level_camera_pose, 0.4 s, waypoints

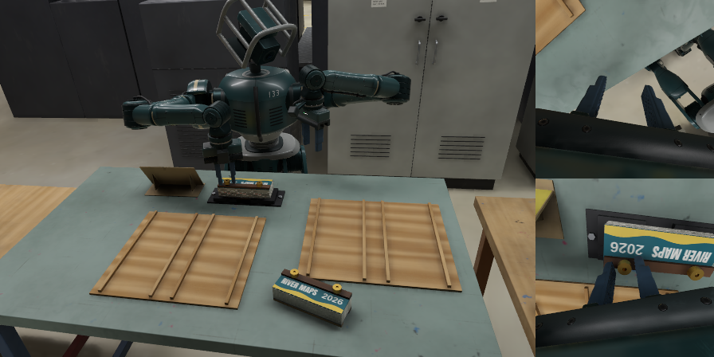R -168 621 1056, 0 100 0, 99 0 15, 28. L 98 567 1149, -1 100 -1, -54 0 84, 50. Base. Camera 696, -4 51 86, 100 7 0
R458655514500600500599500515028 L524642537499600499446500584050 B500500500

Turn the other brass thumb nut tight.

R458655514501600500577500564000
